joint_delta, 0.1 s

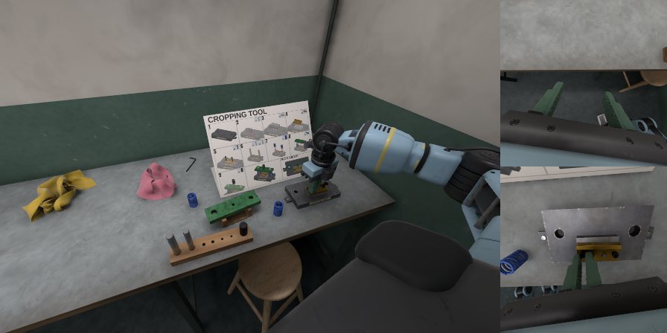R joints 77 73 -59 96 -101 86 22, 460 -483 62, 0 0 -100, -3 -100 0, 9. L joints 60 74 -35 127 -109 73 20, 461 330 146, 42 -20 -89, -44 -90 0, 68. Torso joints 426. Base. Head -32 39. Camera 176 -45 546, 66 -41 -63, -53 -85 0

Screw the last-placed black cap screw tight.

R497496504502498503760492 B500500500
